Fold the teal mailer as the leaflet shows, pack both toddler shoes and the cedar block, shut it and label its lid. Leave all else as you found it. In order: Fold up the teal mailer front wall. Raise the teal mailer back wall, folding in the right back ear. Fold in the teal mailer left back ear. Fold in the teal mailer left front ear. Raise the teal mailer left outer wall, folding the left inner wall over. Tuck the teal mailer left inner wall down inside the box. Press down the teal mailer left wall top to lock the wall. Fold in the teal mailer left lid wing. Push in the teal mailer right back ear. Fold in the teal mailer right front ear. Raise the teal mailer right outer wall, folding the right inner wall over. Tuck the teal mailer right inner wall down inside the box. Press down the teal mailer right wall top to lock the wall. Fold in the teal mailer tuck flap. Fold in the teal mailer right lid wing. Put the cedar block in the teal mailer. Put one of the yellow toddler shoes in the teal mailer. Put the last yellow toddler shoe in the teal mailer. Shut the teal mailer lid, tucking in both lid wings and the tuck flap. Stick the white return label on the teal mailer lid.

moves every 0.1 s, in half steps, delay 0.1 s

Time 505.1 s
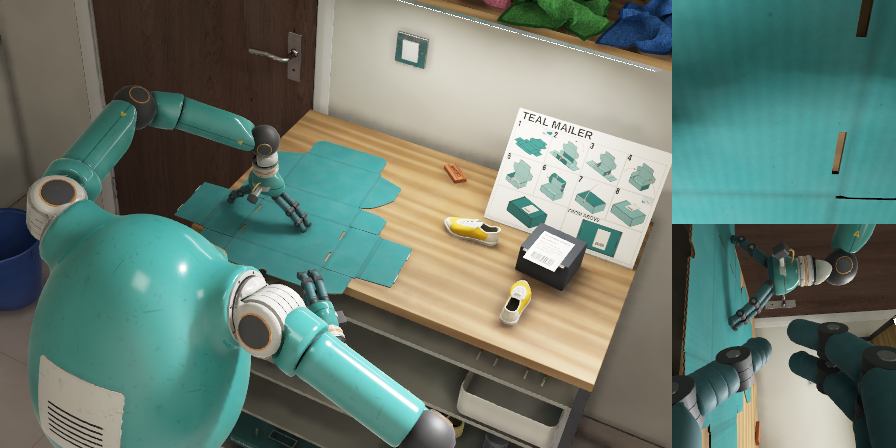C539 R503814595470492595502400492009t500485645i512510647m488510647e553789479 L481838674504600505411502545126t500603625i512398629m488397628e409752658

Rt500501499i500498499m500498499 Lm500501501
Rt500503498i500496498m500496498 B498500500
Rt500502500i500500499m500500499 Lt500497502m500502501 B489500500
Ri500501500m500501500 B475500500
Ri500502501m500502501 Lm500502501 B463500500
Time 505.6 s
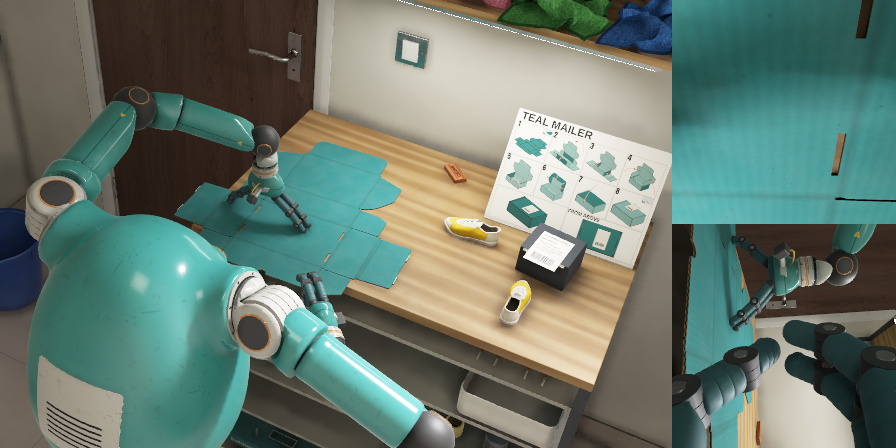C539 R502814593470492595502400492002t500489645i512508646m488508646e553789477 L480838672504600505411502545126t500602625i512397628m488397628e408752657

B461500500
B471500500
hold
Lt500498502
hold
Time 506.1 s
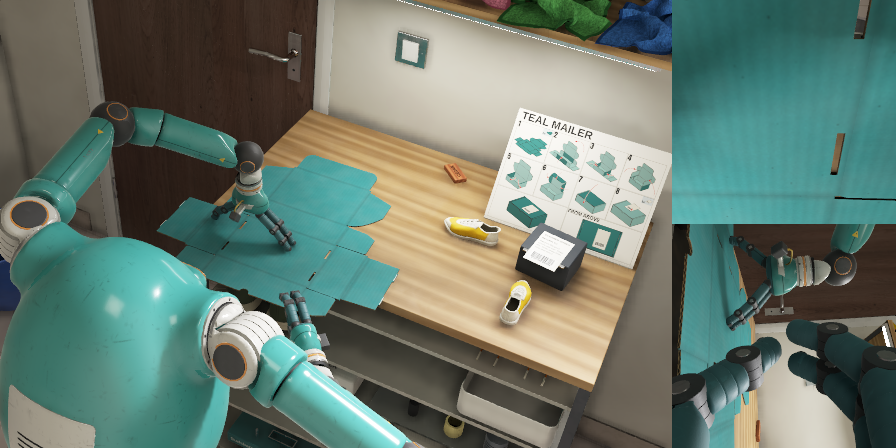C539 R495813579470491595502400492003t500490645i512510647m488510647e545789463 L472838657504600505411501546126t500602625i512397628m488398629e401753643

hold
L494522501
hold
hold
R502544512 L502504504500500500500i500505504
